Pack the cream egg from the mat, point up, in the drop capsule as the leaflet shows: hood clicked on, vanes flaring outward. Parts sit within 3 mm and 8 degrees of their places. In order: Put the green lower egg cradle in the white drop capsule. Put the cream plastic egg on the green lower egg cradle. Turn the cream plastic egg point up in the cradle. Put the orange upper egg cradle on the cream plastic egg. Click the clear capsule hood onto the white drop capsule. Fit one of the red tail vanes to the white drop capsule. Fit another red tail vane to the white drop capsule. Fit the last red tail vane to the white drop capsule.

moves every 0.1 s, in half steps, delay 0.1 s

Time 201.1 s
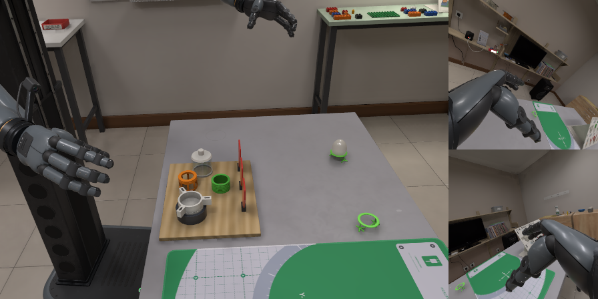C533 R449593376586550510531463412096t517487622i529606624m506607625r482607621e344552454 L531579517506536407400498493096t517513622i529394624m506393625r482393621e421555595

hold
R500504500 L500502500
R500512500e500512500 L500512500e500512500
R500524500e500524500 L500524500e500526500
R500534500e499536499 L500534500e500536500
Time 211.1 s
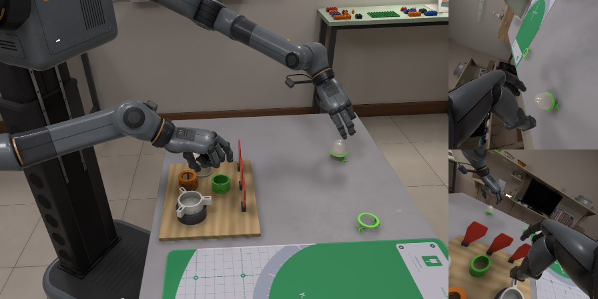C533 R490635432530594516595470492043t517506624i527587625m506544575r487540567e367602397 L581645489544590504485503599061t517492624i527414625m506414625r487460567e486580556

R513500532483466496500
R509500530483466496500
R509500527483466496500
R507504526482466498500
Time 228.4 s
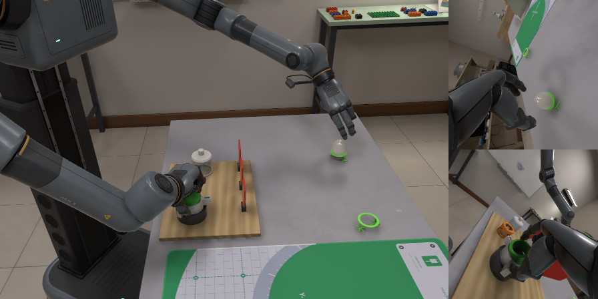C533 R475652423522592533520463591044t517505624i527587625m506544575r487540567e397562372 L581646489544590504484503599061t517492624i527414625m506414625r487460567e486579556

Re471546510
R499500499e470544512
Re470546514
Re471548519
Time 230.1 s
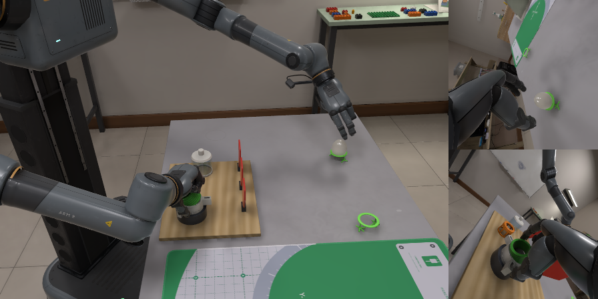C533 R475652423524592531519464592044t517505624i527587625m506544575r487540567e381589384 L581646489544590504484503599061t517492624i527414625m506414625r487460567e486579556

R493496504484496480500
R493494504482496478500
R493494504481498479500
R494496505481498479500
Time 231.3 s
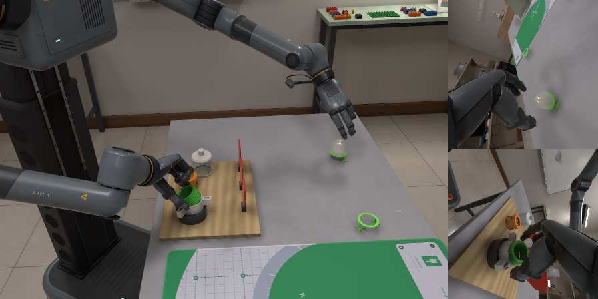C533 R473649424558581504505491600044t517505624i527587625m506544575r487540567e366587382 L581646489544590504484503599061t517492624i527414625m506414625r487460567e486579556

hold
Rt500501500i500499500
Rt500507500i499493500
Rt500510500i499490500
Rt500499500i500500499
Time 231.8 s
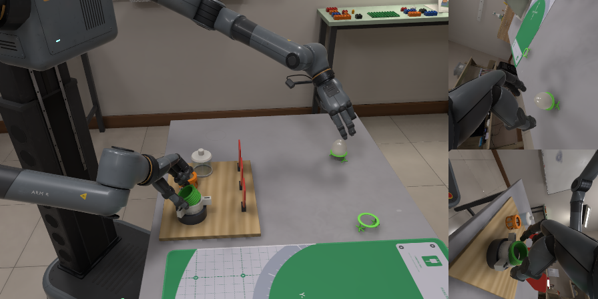C533 R473649424559581504505492600039t517509624i527583625m506544575r487540567e365586382 L581646489544590504484503599061t517492624i527414625m506414625r487460567e486579556

Rt501504500i500496500m500500498r500500498
Rt501505499i500494499m500500497r500500497
Rr500500497
Rt500506499i500494499m500500497r500500497
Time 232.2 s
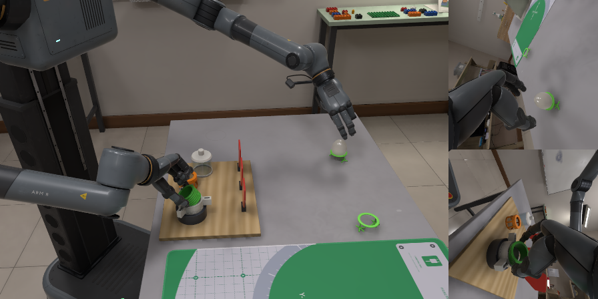C533 R473649424559581504505492600031t517514623i526578625m506544573r487540564e365586382 L581646489544590504484503599061t517492624i527414625m506414625r487460567e486579556

Rt500506500i500494500m500500497r500500497
Rm500500497r500500497
Rt500506500m500500497r500500497
Rt500506500i499493499m500500497
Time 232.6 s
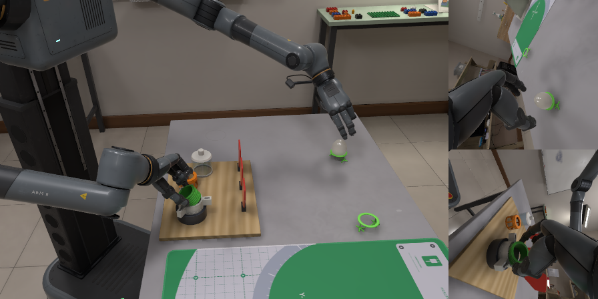C533 R473649424559581504505492600029t517515623i526577625m506544569r487540561e365586382 L581646489544590504484503599061t517492624i527414625m506414625r487460567e486579556

Rm500500497r500501498
Ri500494499
Rt501505499r500502499
Ri499496499m500500501r500501500
R501498501500500506500t501504500r500500501
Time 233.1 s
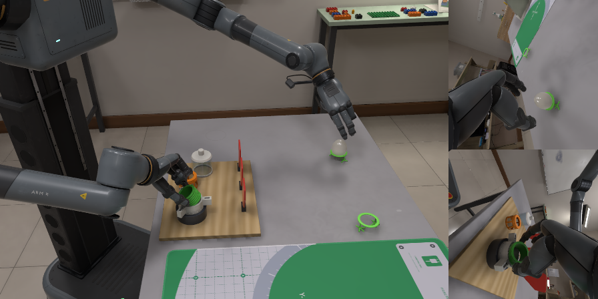C533 R473649424559581504505492600029t516515624i526577625m506544566r487541559e365586382 L581646489544590504484503599061t517492624i527414625m506414625r487460567e486579556

R501496501500500511500t501505500i499494500
R503494500499500517500t501506500i499493500
R504494502498500521500t501507499i499493499m500500499r500500499
R507494502498500524500
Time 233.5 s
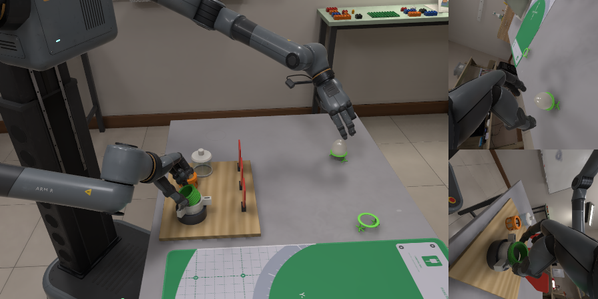C533 R473649424552585504505493600029t517515624i526577625m506544567r487541559e369584380 L581646489544590504484503599061t517492624i527414625m506414625r487460567e486579556

R507496502498500527500t501505499i499495499
R507498502498500527500t501505500m500500501r500500501
R508498500498500527500t501507500i499494500
R510500502498498527500
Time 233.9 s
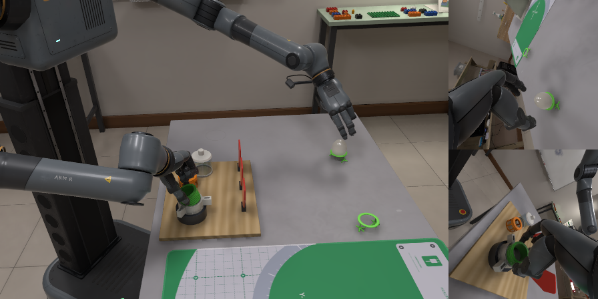C533 R474648424538593502506496600030t517515623i526577625m506544566r487542558e378581377 L581646489544590504484503599061t517492624i527414625m506414625r487460567e486579556

R510502502498498527500i499493499m500500499r500500499
R508504503498500524500t501506500i499494499
R507504502498500518500t501504499i499495499r500501500
R504504502498500513500t501504500i499496500m500500501r500500502
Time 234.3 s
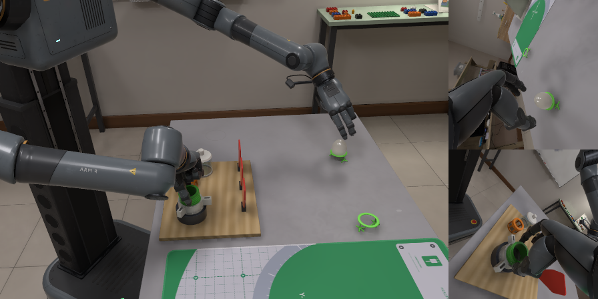C533 R475649424519598500506499600029t517515624i526577625m506544567r487542559e389579378 L581646489544590504484503599061t517492624i527414625m506414625r487460567e486579556

R503504500500500508500t501503500i499497500m500500503
Rt501505500i499496500r500499502
hold
Rt501504499
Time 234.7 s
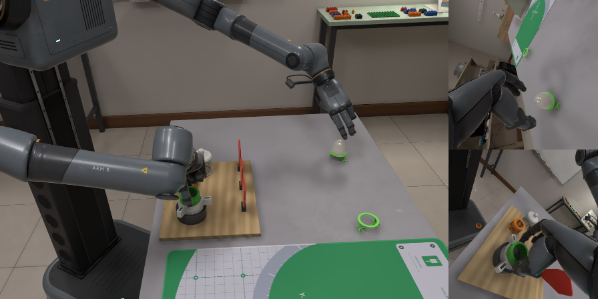C533 R476650424510599499506500600030t517515624i526577625m506544568r487541561e393579379 L581646489544590504484503599061t517492624i527414625m506414625r487460567e486579556

Rt501503499i500497499m500500501r500500501
Rt501502500m500500502r500500502
R501504501t500502500
R501508501499500501500t500506500i499494499
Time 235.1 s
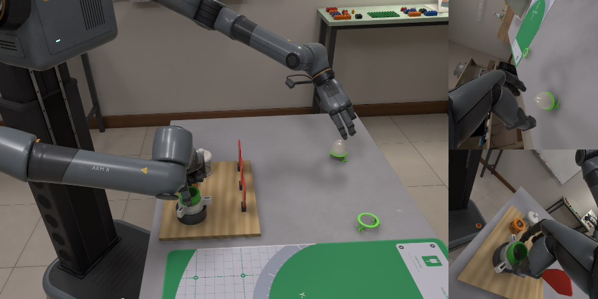C533 R476650425510599499506500600030t518514623i526577625m506544570r487541562e393579379 L581646489544590504484503599061t517492624i527414625m506414625r487460567e486579556

R501510501497500503500t500508499i499493499m500500498r500500499
R501508501m500500497r500500497
Rt501508499
Rm500500497r500500497
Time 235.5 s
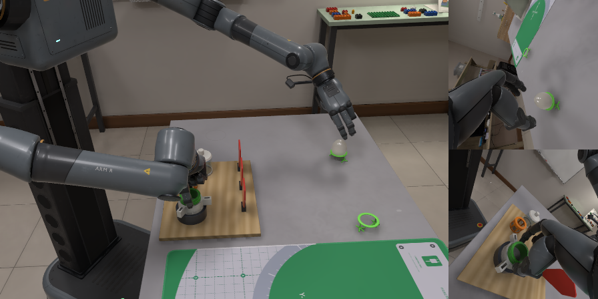C533 R476652425509600498506502600029t517515623i526577625m506544569r487541562e394580380 L581646489544590504484503599061t517492624i527414625m506414625r487460567e486579556

Rr500501498
hold
L500502500
L497510494499500499500
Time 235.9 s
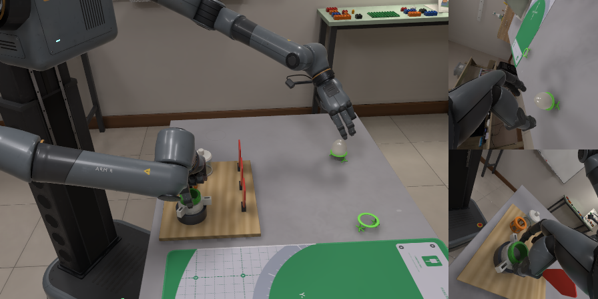C533 R476652425509600498506502600029t517515623i526577625m506544566r487542559e394580380 L581646489544590504484503599061t517492624i527414625m506414625r487460567e486579556

L495520488499500496500
L493536490499500496500
L495548491499500496500t500497500i500502500m500503500
L497552494t500495500i500504500m500505500
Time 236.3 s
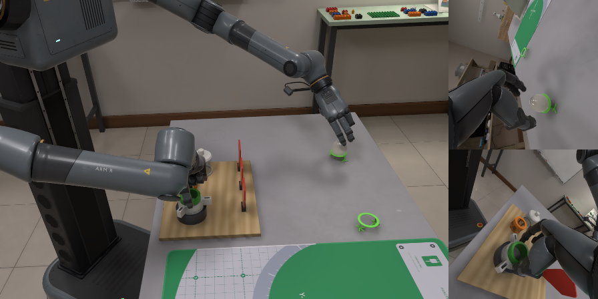C533 R476652425509600498506502600029t517515623i526577625m506544566r487542559e394580380 L581650487545589503484504599061t517492624i527414625m506414625r487460567e485581554

L500544497t500493500i499507500m500507500
L500530500t500490500i499510500
L500520500t500496500i500505500m500506500
L500510500t500497500i500505500m500505500
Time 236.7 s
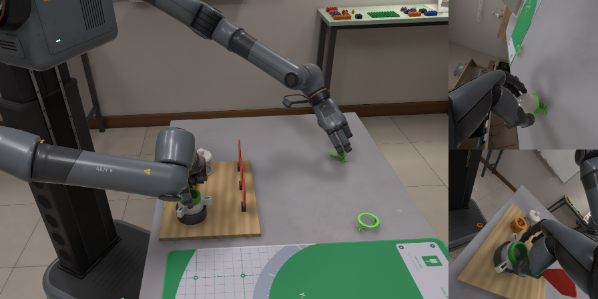C533 R476652425509600498506502600029t517515623i526577625m506544566r487542559e394580380 L580660486546589503484505599045t517484624i526423625m506421625r487460567e484584549

Lt500501500i500501500m500501500
Lt500496499i500504499m500501499r500500499
Lt500492499i500505499m500503499r500500497
hold
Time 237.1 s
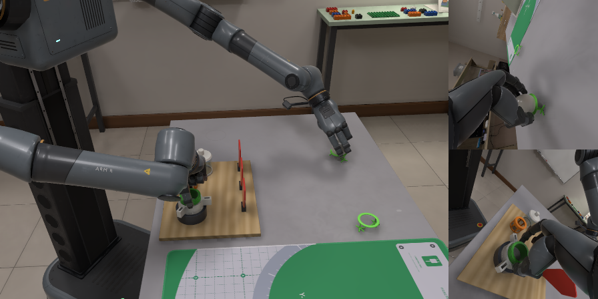C533 R476652425509600498506502600029t517515623i526577625m506544566r487542559e394580380 L580661486546589503484505599041t517482623i526425625m506424624r487460566e484584548

Li500505499r500500497
Rt501505500i499495500m500500499 L500498500t501493499i500506499m500503499r500500497
Rt501502500i500498500 L500484500r500500497
Rt500499500i500501500m500500501 L496468498500502500500r500500497
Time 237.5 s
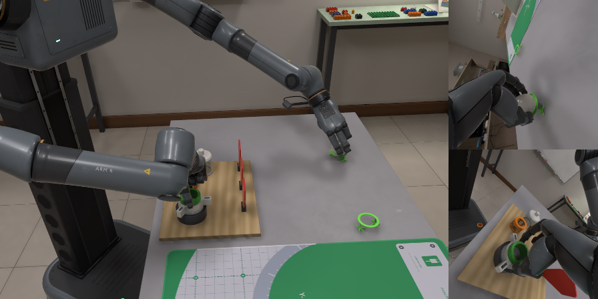C533 R476652425509600498506502600029t517515623i526577625m506544566r487542559e394580380 L580660486546589503484505599038t517481623i526426624m506426624r487460562e484584548

Rt500499500i500501500m500500501 L475456488500506500500
Rt500498500i500502500 L452452474500512500500t501495499i500504500m500501500r500500497
Rt500497500i500502500 L429452462500518500500r500499498
Rt500496500i501504500 L417456454500524503500t501494499
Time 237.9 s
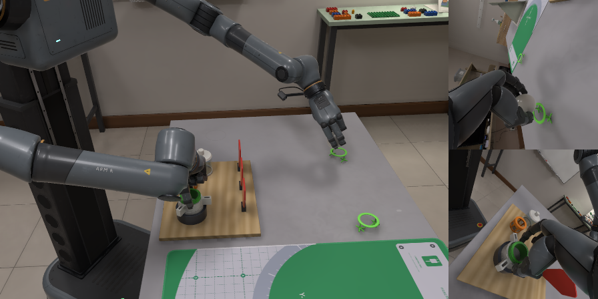C533 R476652425509600498506502600032t517513624i526579625m506544566r487542559e394580380 L574651482547588500491505599039t517481623i526426625m506427624r487460559e483583556

L410462450500526503500t501493500i500505500m500502500r500498499
R500498500i500502500m500500503r500499503 L407466447501526501500i500506499
R500486500t500495500i501505500m500500506r500499505 L407468447501524501500
R493474501m500500506r500499505 L406470448500524503500t501495499i500504499m500501500
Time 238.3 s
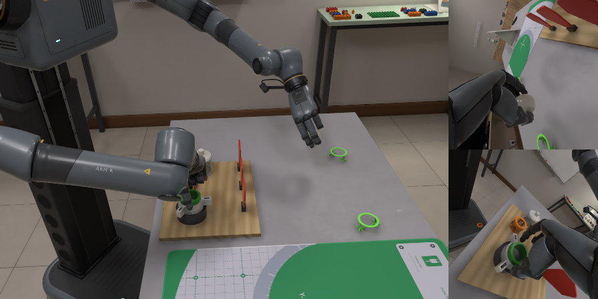C533 R476652425509600498506502600037t517510624i527582625m506544568r487541560e394580380 L554643471546589493509504600038t517481624i526426625m506427624r487458558e480583564

R471468507502496493500m500500505r500499505 L407470450499526501500t501496500r500500501
R443470515503492489500m500500503 L406472448501526501500t501497500i500502500r500501502
R418476521504490483500 L406470448501526501500m500499500r500501503
R407480523505490479500m500500501r500500501 L407470447501526501500t500498499r500501504
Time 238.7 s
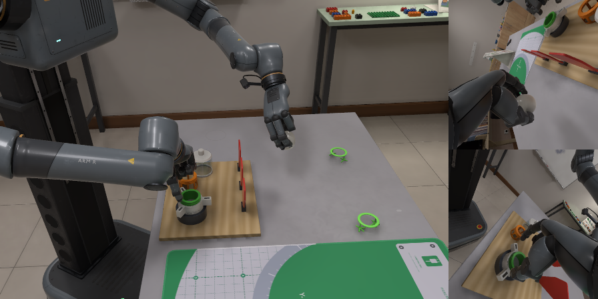C533 R468645427515599499503500600044t517505624i527587625m506544574r487540566e387577376 L534637460543589485527503596039t517482624i526426625m506427624r487458559e479583566

R406482525506490480500e398482490 L407474447500526503500
R414486525506488483500 L406476448500526503500r500500503
R428494520505490485500 L407476447500526500500t500497500m500501500
R446498515505492487500 L409480448500526500500t501494500i500504500m500502500
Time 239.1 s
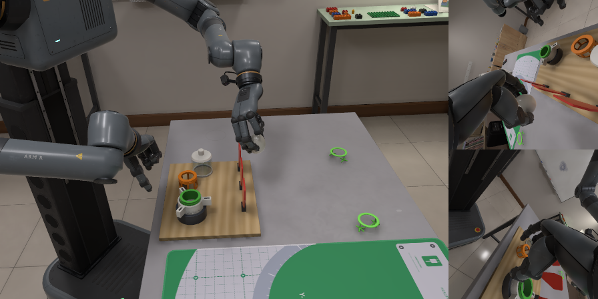C533 R449642432529596505494496600044t517505623i527587625m506544575r487540566e366572373 L514631448538589477545503589040t517482623i526426625m506426624r487459563e480583564

R461504511503494492500 L407484447500526503500t501493499i500504499m500503499r500500498
R476508506 L407488447501526501500t501494499r500500497
L410496450501524501500t500496499m500501499
R499502501 L413502450500524503500t500497500i500503500
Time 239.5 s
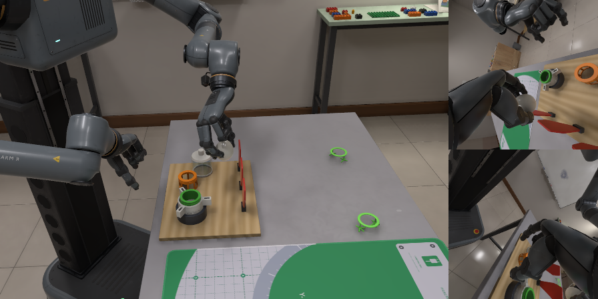C533 R442642434534594508491495599044t517505623i527587625m506544575r487540566e357569374 L494628436533590471561503579038t517482623i526426625m506427624r487459561e482585556

L417516454501522501500t500496500
L427528459500520500500t501495500i500504500
L446542471499514501500m500501500
R500500500 L468548483499508501500i500503499
